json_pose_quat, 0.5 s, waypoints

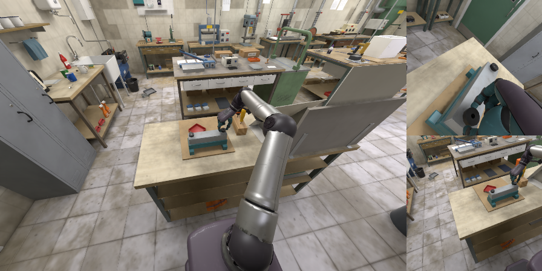R 621 -105 153, 0 0 -100, -14 99 0, 19, tips 13 22 124, 15 68 126, 6 45 63, -10 43 56, -22 42 51. Base. Camera 25 137 708, 71 -14 -69, -19 -98 0
{"arm": {"position": [0.621, -0.105, 0.153], "rotation": [0.000, 0.071, -0.997, 0.000], "gripper": 0.019, "thumb": [0.013, 0.022, 0.124], "index": [0.015, 0.068, 0.126], "middle": [0.006, 0.045, 0.063], "ring": [-0.010, 0.043, 0.056], "little": [-0.022, 0.042, 0.051]}, "base": [0.000, 0.000, 0.000]}

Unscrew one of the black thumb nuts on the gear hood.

{"arm": {"position": [0.622, -0.105, 0.162], "rotation": [0.001, -0.472, -0.882, 0.003], "gripper": 0.025, "thumb": [0.015, 0.019, 0.124], "index": [0.015, 0.075, 0.125], "middle": [0.006, 0.044, 0.074], "ring": [-0.010, 0.041, 0.063], "little": [-0.021, 0.039, 0.056]}}
